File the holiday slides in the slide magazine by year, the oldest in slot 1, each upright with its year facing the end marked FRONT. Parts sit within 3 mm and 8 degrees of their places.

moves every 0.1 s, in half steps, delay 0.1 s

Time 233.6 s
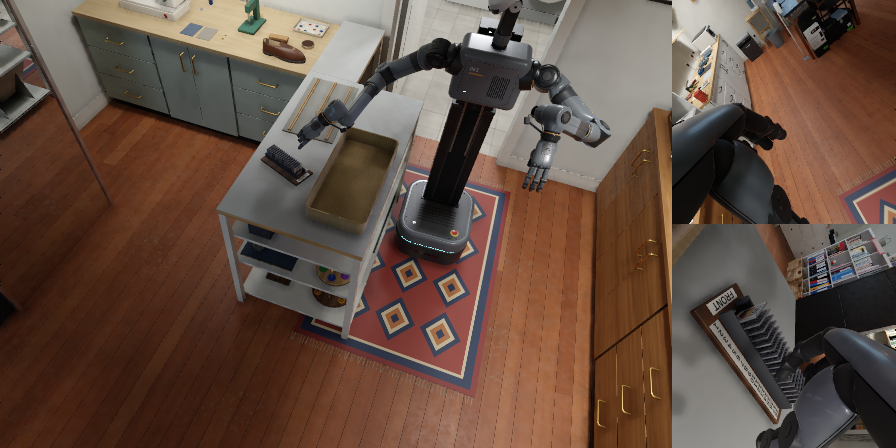C553 R483876647457587525436491423036t517510624i527581625m506543574r487540566e576833723 L691805540500600499528501596096t517513622i529394623m506393625r482393621e769804599

R517504605498484496500
R517502605500486496500
R517502605500486496500
R515502603498484496500
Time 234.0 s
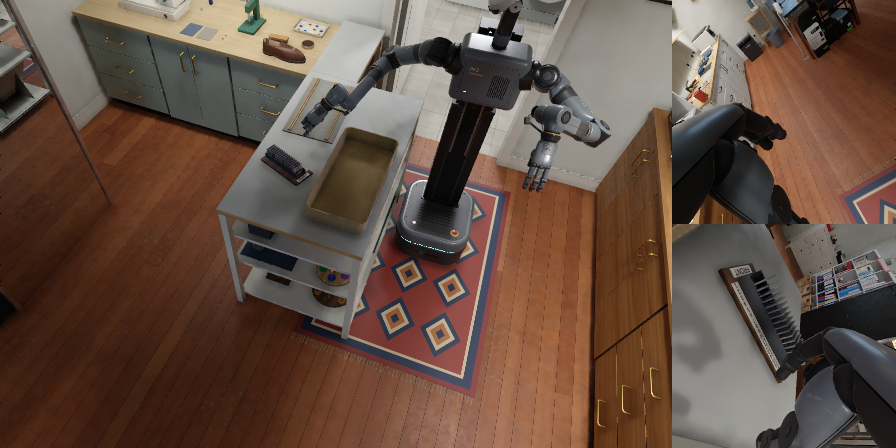C553 R487876669457588519446491416036t517510624i527581625m506543574r487540566e584823742 L691805540500600499528501596096t517513622i529394623m506393625r482393621e769804599

R517502603498484496500
R517504603498486496500e527422549
R516506601498486496500e526434538
R513510587500490498500e523448528
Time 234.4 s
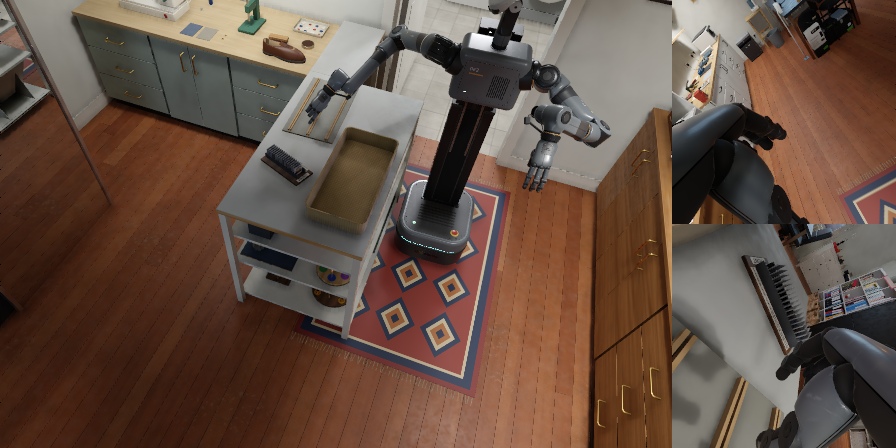C553 R490877691457589512456491411036t517510624i527581625m506543574r487540566e590806755 L691805540500600499528501596096t517513622i529394623m506393625r482393621e769804599

R511512565e524478518
R508510539e521498510
R504506518e511500505
R500504504
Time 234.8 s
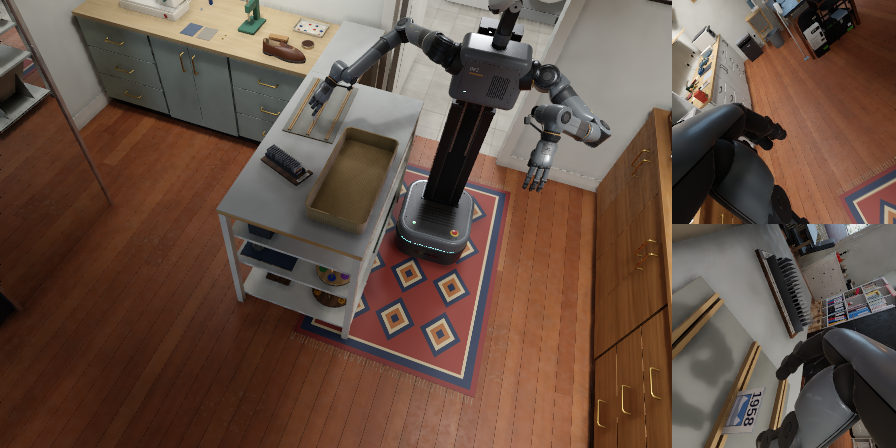C553 R493878706457590510460491409036t517510624i527581625m506543574r487540566e595800759 L691804540500600499528501596096t517513622i529394623m506393625r482393621e769804599

hold
hold
R500514500500500498500e504514498
R500528500e505530493
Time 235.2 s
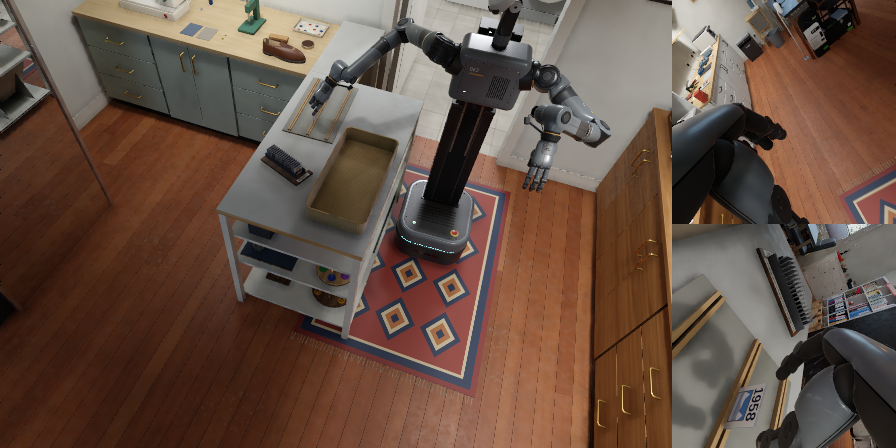C553 R493878706457590510460491409036t517510624i527581625m506543574r487540566e595801759 L691805540500600499528501596096t517513622i529394623m506393625r482393621e769804599

R500532500500500498500e507534491
R500528500e507528493
R502518500e504516496
Re502504500
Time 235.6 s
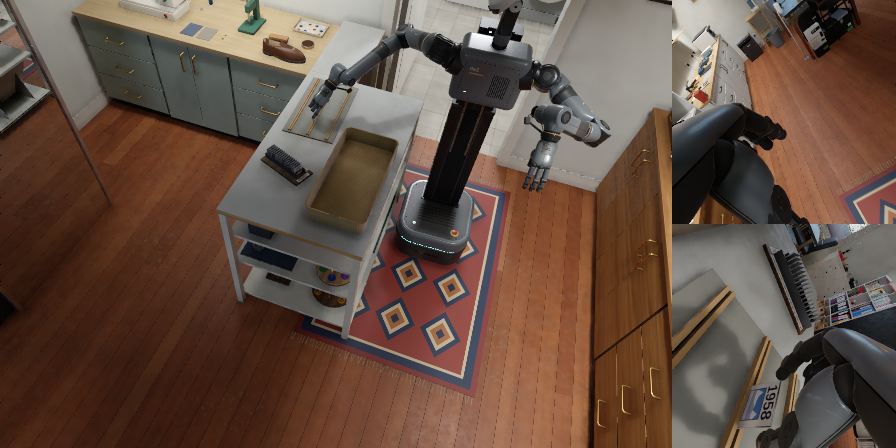C553 R493884706458590510460492409036t517510624i527581625m506543574r487540566e596808757 L691805540500600499528501596096t517513622i529394623m506393625r482393621e769804599

hold
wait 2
Rt500502500i500497500
Rt500504500i500495500
hold
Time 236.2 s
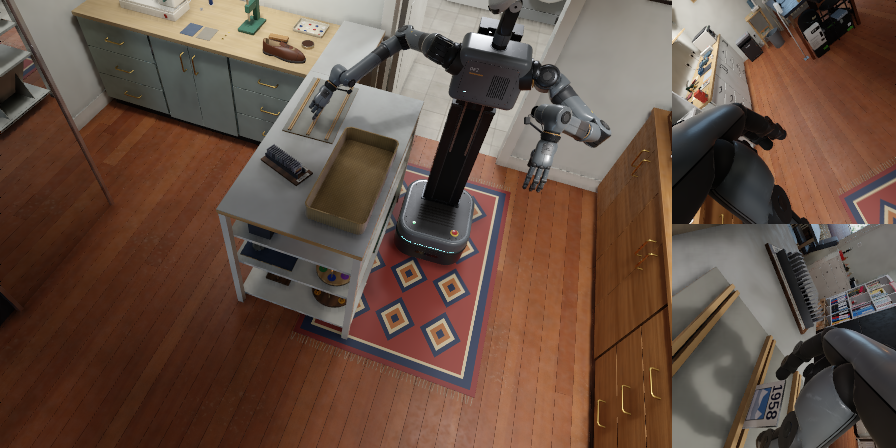C553 R493885706458590510460492409035t517511624i527581625m506543574r487540566e596808757 L691805540500600499528501596096t517513622i529394623m506393625r482393621e769804599

Rt500504500i500495500
Rt500499500i500499500
Rt500502500i500497500m500500499r500500499
R500500500m500500498r500500498
R498486500t500504500i500497500m500500497r500500497e506504501
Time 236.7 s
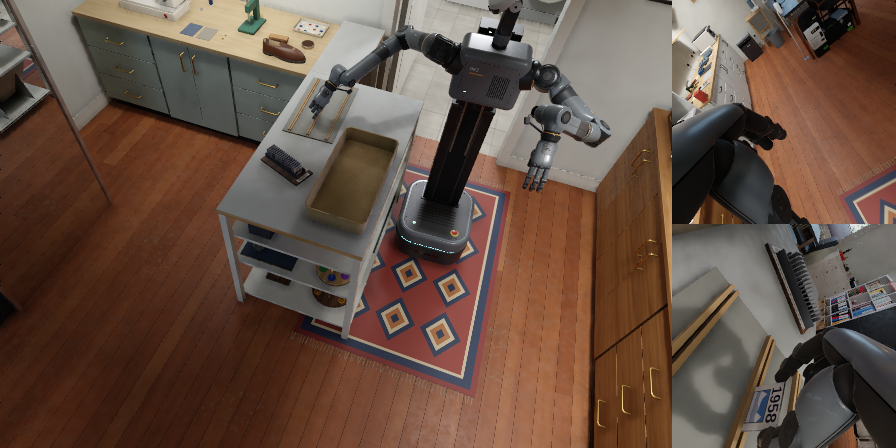C553 R493885706458590510460492409031t517513624i526577625m506543574r487540566e596808757 L691805540500600499528501596096t517513622i529394623m506393625r482393621e769804599

R496468500i500496499e516510502
R490454499t501504499m500500498r500500498e514518499
R479446496e507526491
R471444477500502500500e494542479
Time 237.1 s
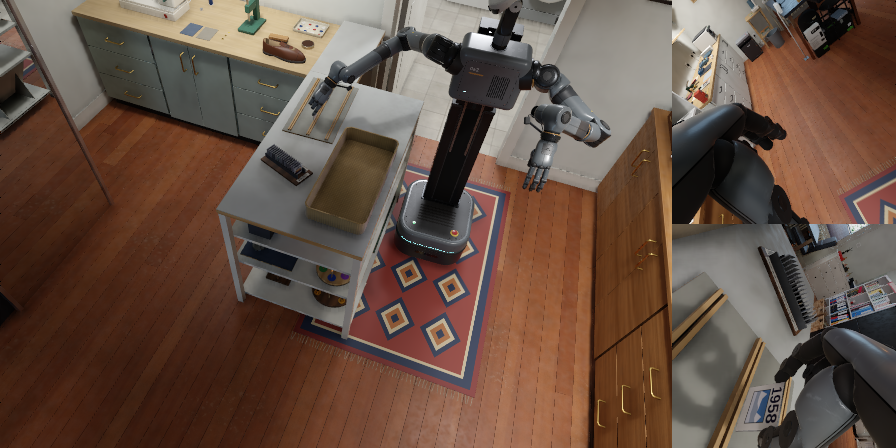C553 R492878707458590510460492409030t517513624i526576625m506543571r487540563e599811757 L691805540500600499528501596096t517513622i529394623m506393625r482393621e769804599

R467446451502506498500e479544468
R474466424504510498500e468538463
R484488403504512498500
R491498394504514500500
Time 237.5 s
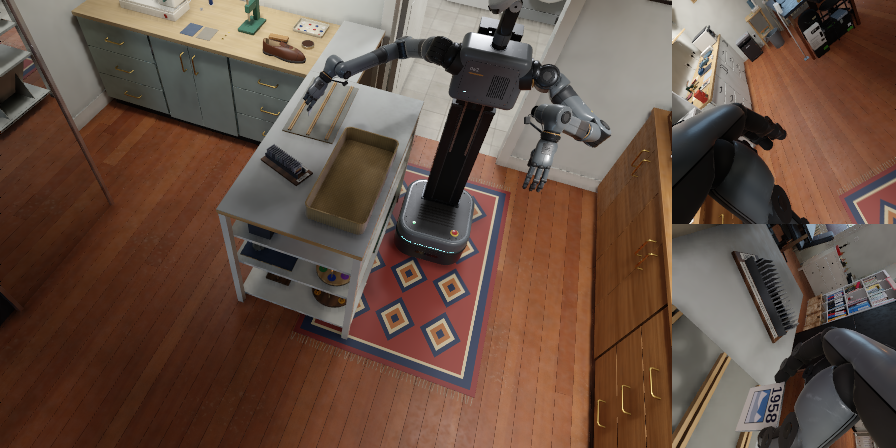C553 R486867697460591513456493410030t517513623i526576625m506543571r487540563e595819751 L691804541500600499528501596096t517513622i529394623m506393625r482393621e769803599

R491498394504514500500
R491498394504512500500
R491500394504512500500
R491500394504514498500
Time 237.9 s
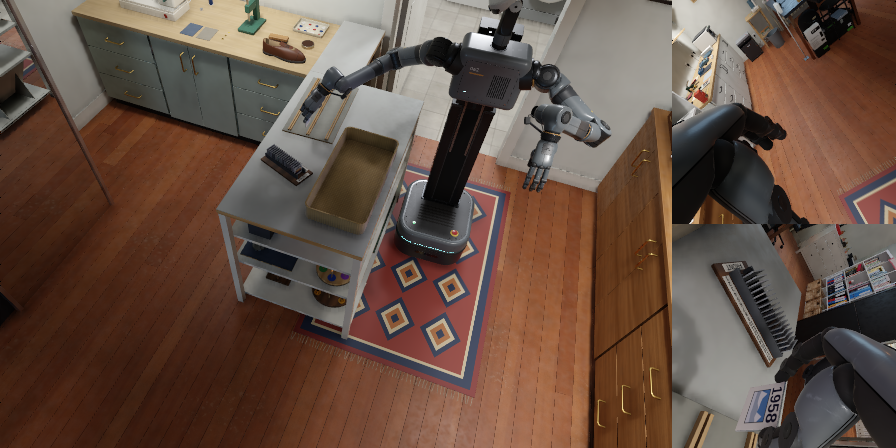C553 R484866675462591519447496415030t517513623i526576625m506543571r487540563e586827739 L691805540500600499528501596096t517513622i529394623m506393625r482393621e769803599

R489498395504514498500
R489498395504512500500
R491500396504512500500
R491498396504512498500
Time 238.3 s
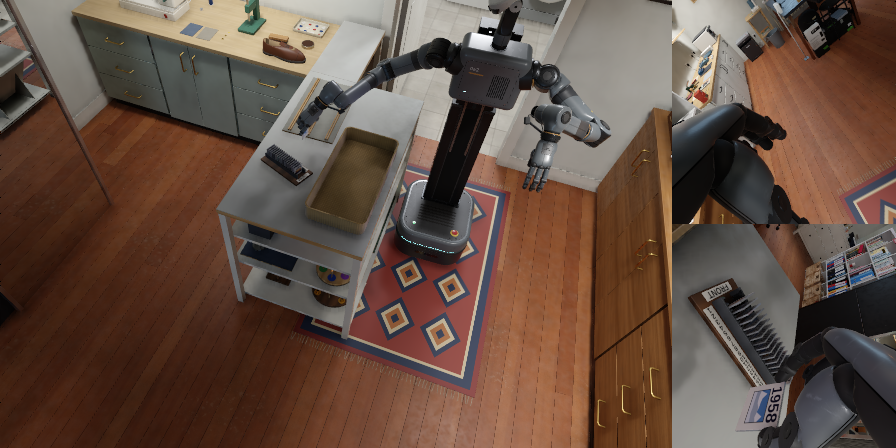C553 R482866652466590526439500421030t517513623i526576625m506543571r487540563e575832722 L691805540500600499528501596096t517513622i529394623m506393625r482393621e769803599

R491498396504512498500
R491498394504512500500
R491500396504512500500
R492504406502512498500
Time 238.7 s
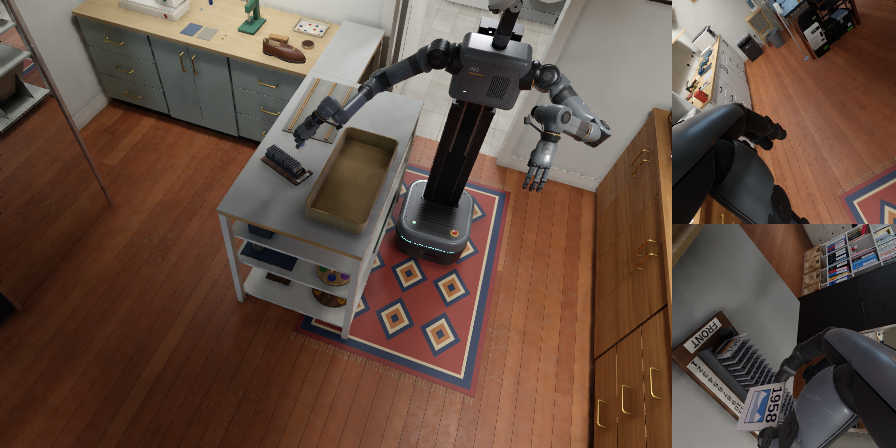C553 R480865630470590532431503427030t517513623i526576625m506543571r487540563e567832701 L691805540500600499528501596096t517513622i529394623m506393625r482393621e769803599

R494510418502510498500
R496520440502506500500
R498528464
R500522484
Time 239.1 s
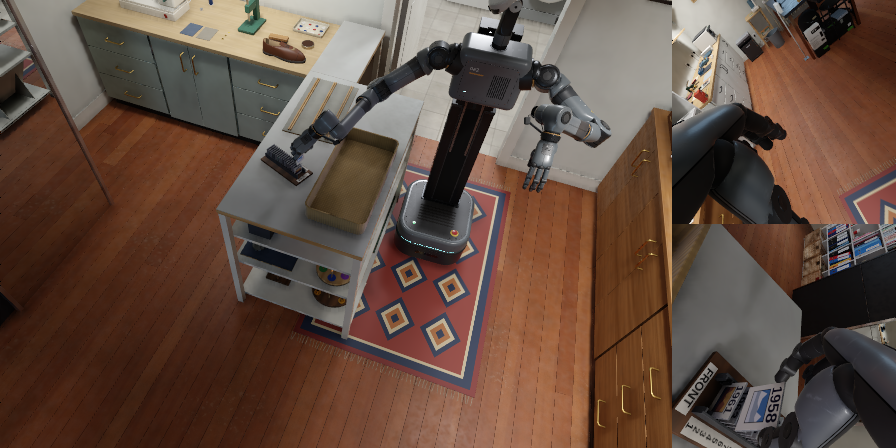C553 R479867613474590536426506433030t517513623i526576625m506543571r487540563e564830682 L691805540500600499528501596096t517513622i529394623m506393625r482393621e769803599

R500508496
hold
hold
R500516502500500502500
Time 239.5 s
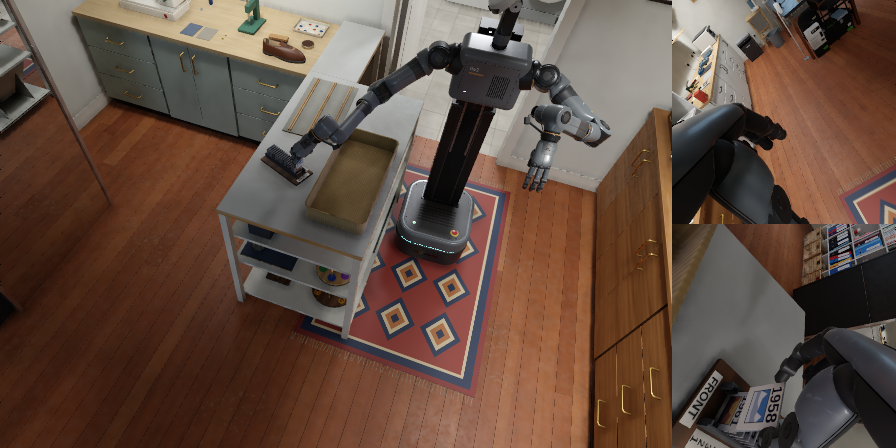C553 R479869611474590536426505433030t517513623i526576625m506543571r487540563e565830680 L691805540500600499528501596096t517513622i529394623m506393625r482393621e769803599

R500530502500502504500
R500534502
R500530500
R500526500
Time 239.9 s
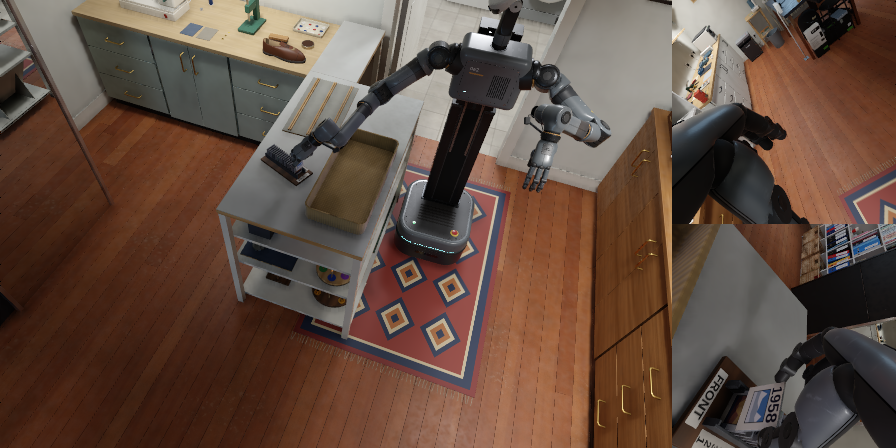C553 R478874611473589536425504433030t517513623i526576625m506543571r487540563e566831680 L691805540500600499528501596096t517513622i529394623m506393625r482393621e769803599

R500518498t500504500m500500499
R498510498
R500506500498500502500
R502506502493500507500
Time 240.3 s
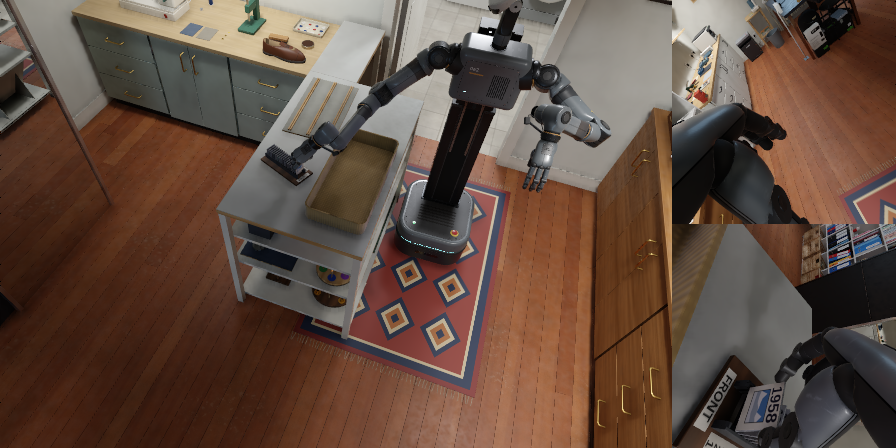C553 R478877611473589536425504433030t517513623i526576625m506543570r487540563e566832678 L691805540500600499528501596096t517513622i529394623m506393625r482393621e769803599

R505508506489500509500
R505512508489500509500
R505516508491500509500
R504520504493500507500
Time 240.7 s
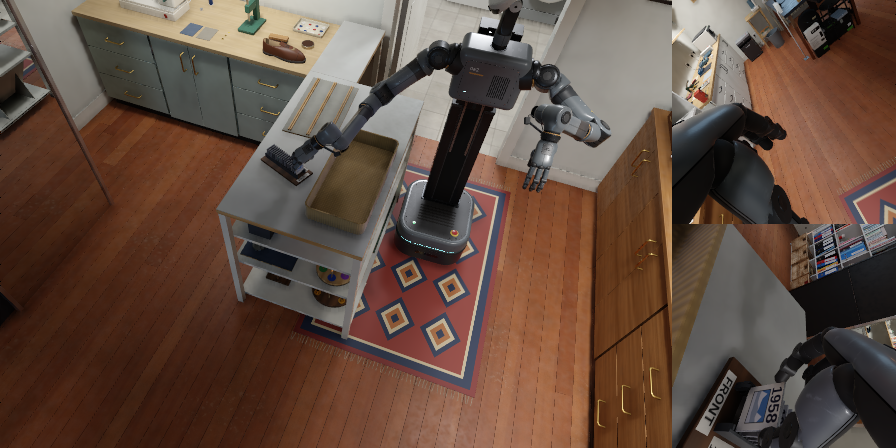C553 R479879611468590530425496433030t517513623i526576625m506543570r487540563e568834683 L691805540500600499528501596096t517513622i529394623m506393625r482393621e769803599

R502522502
R500520502498500502500
R500514500
hold
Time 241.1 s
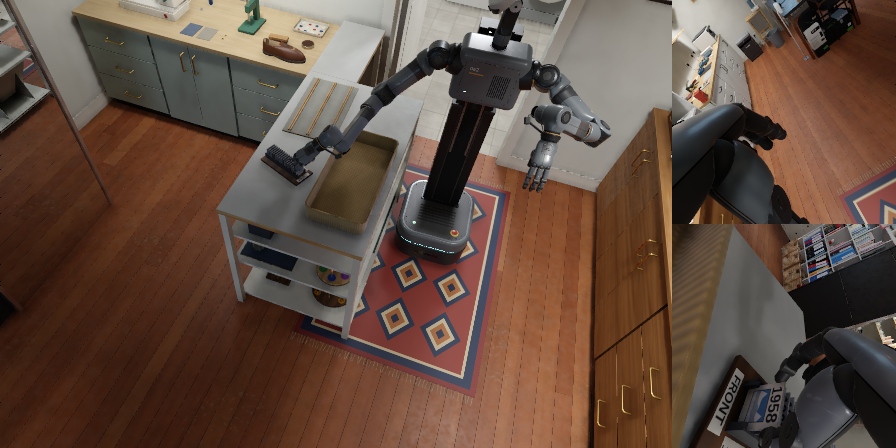C553 R479883612465589527426491434030t517513623i526576625m506543570r487540563e570837685 L691805540500600499528501596096t517513622i529394623m506393625r482393621e769803599

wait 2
Rt500502500i500498500
Rt500499500i500499500
Ri500501500
Rt500498500i500502500
Rt500498500i500503500
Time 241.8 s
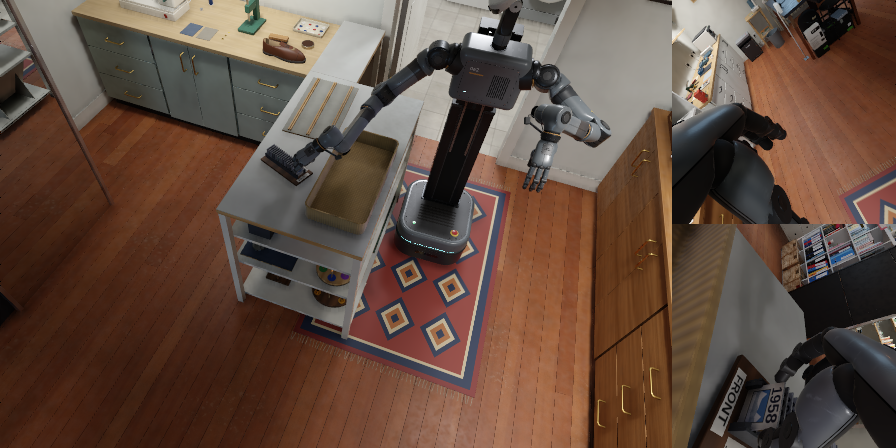C553 R479883612464589527426491434031t516512623i526576625m506543570r487540563e570837685 L691805540500600499528501596096t517513622i529394623m506393625r482393621e769803599

Rt500497500i500503500
Rt500499500i500503500m500500502r500500501
Rm500500503r500500503
R500494500i500502500m500500504
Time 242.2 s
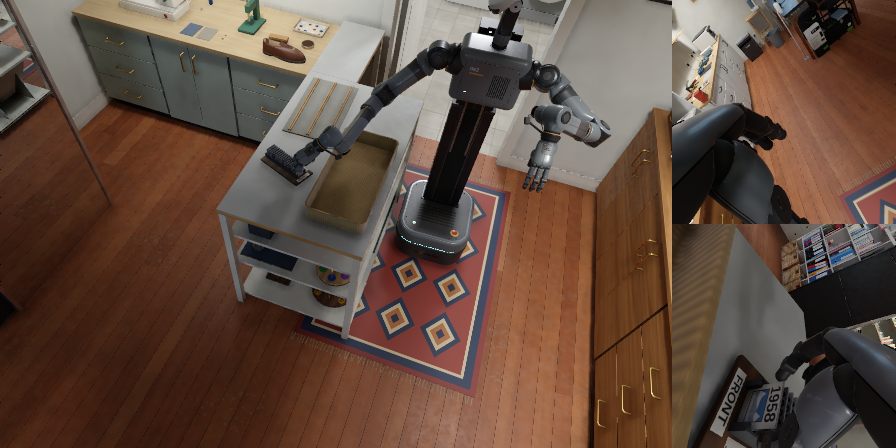C553 R479883612464589527426491434035t516510623i527580625m506543570r487540563e570837685 L691805540500600499528501596096t517513622i529394623m506393625r482393621e769803599

R500476500r500500503
R504462500
R510456497m500501501
R523452490
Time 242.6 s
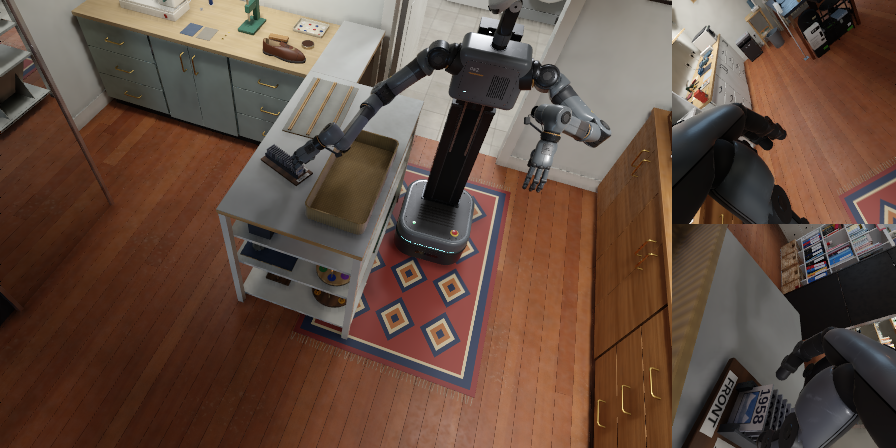C553 R480878612464589527426491434036t516510623i527581625m506543574r487540566e569836686 L691805540500600499528501596096t517513622i529394623m506393625r482393621e769803599

R538444482
R552438475e495496507
R555434472
R550442477
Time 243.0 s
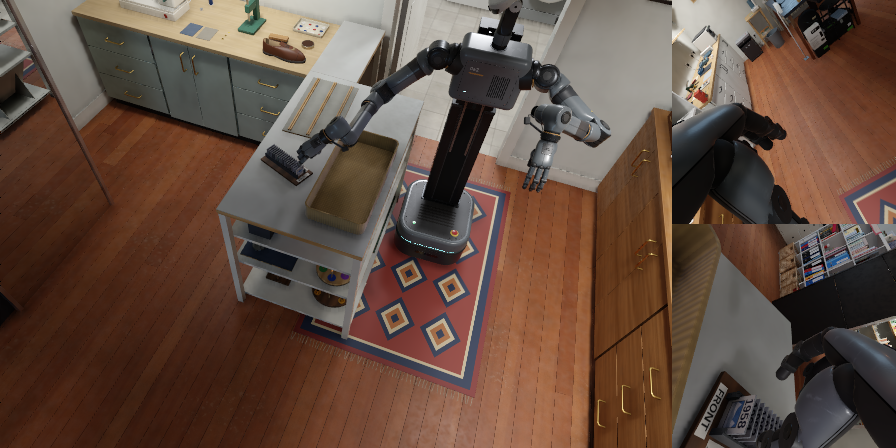C553 R487866608464589527426490434036t516510623i527581625m506544575r487540567e569836688 L691805540500600499528501596096t517513622i529394623m506393625r482393621e769804599

R538456482
R523474488
hold
R502502500
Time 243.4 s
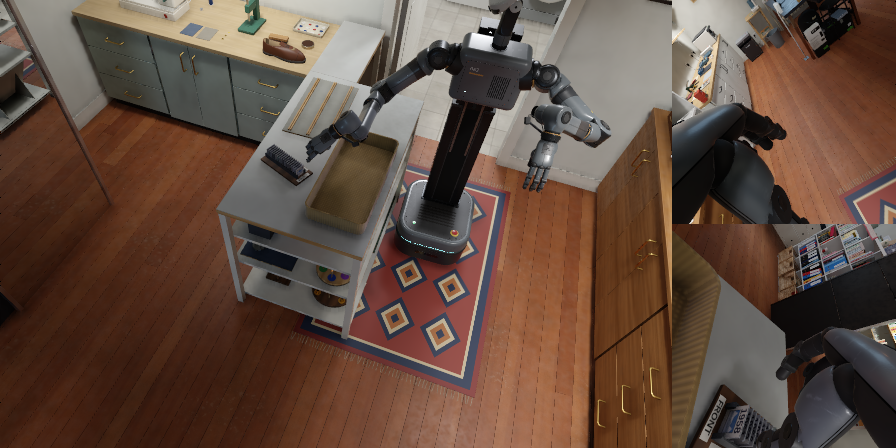C553 R496856604464589527426490434036t516510623i527581625m506544575r487540567e569835687 L691805540500600499528501596096t517513622i529394623m506393625r482393621e769804599

hold
hold
hold
hold
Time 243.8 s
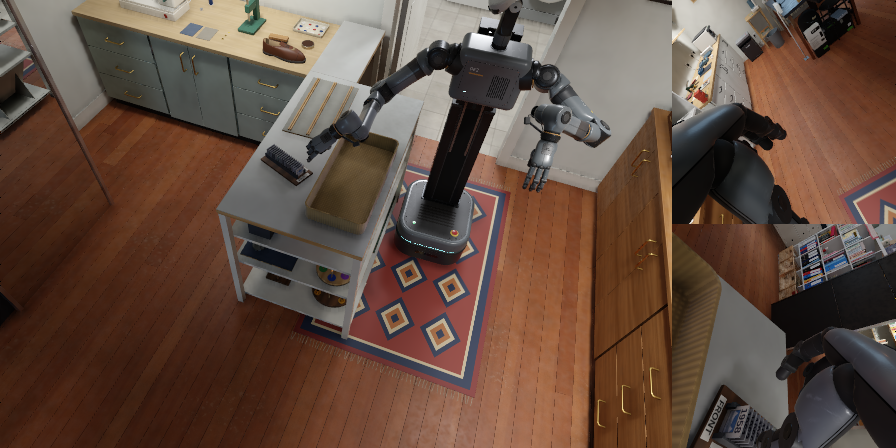C553 R496856604464589527426491434036t516510623i527581625m506544575r487540567e569835687 L691805540500600499528501596096t517513622i529394623m506393625r482393621e769804599

hold
hold
hold
hold
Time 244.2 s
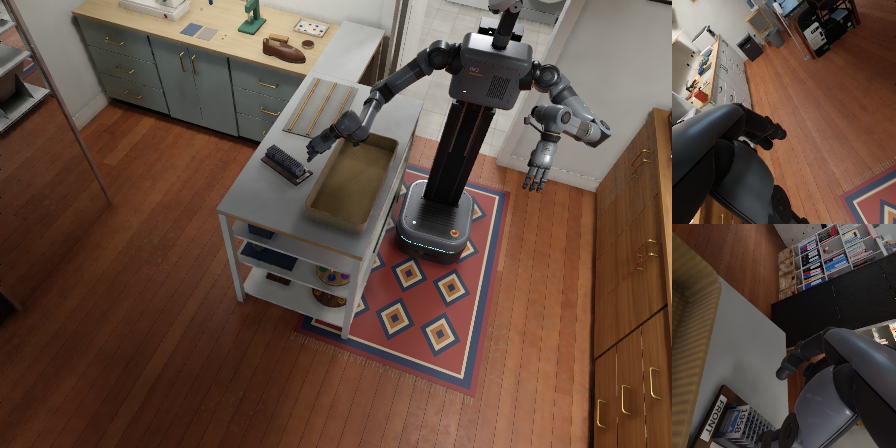C553 R496856604464589527426491434036t516510623i527581625m506544575r487540567e569835687 L691805540500600499528501596096t517513622i529394623m506393625r482393621e769804599

hold
hold
hold
hold
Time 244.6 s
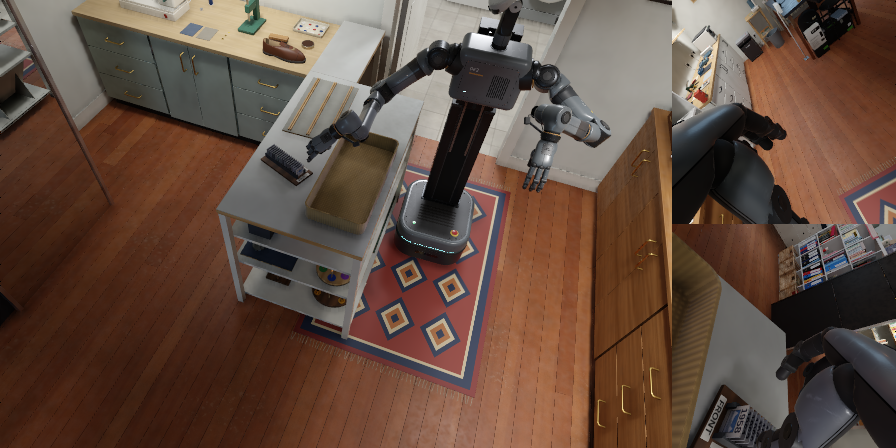C553 R496856604464589527426491434036t516510623i527581625m506544575r487540567e569835687 L691805540500600499528501596096t517513622i529394623m506393625r482393621e769804599

done
